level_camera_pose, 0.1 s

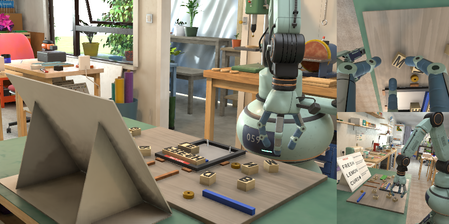R 294 332 1047, 0 100 1, -98 0 -20, 53, tips 0 -34 146, 30 18 147, -30 17 146. Base. Camera 412, 0 23 97, 100 -2 0
R573583512500600501402500480053t500500500i500500500m500500500 B500500500

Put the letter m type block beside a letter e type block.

R574583512501600500402501479053
